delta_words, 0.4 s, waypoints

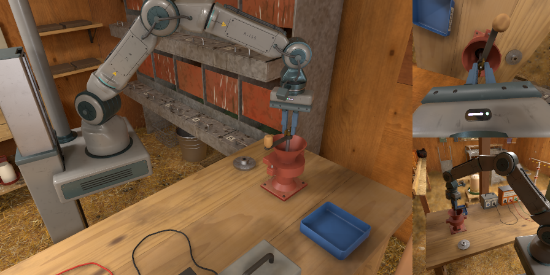R 220 425 762, 1 100 0, -90 1 44, 14. Base. Camera 638, -3 50 87, 100 6 0

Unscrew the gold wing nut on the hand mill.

R right 0 ccw 47 open 32 B500500500
